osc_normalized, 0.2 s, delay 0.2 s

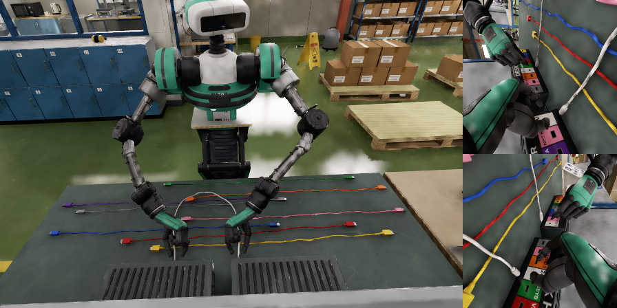R 603 -152 63, 70 0 -72, 1 100 0, 12, tips 15 28 124, 15 66 126, 6 44 74, -10 41 66, -21 39 59. L 602 47 64, 71 0 -71, 0 100 1, 13, tips 15 -28 125, 15 -67 126, 6 -44 74, -10 -41 66, -21 -40 59. Base. Camera 1079 38 795, -81 0 -59, 2 100 -3

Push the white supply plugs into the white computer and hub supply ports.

[0.000, 0.000, 0.000, 0.000, 0.000, 0.000, 0.73, 0.000, 0.000, 0.000, 0.000, 0.000, 0.000, 0.000, 0.000, 0.000, 0.000, 0.000, 0.000, 0.000, 0.000, 0.000, -0.015, -0.003, -0.065, -0.002, -0.002, -0.048, 0.64, 0.000, 0.000, 0.000, 0.000, 0.000, 0.000, 0.000, 0.000, 0.000, 0.000, 0.000, 0.000, 0.000, 0.000, 0.000, 0.000, 0.000, 0.000]
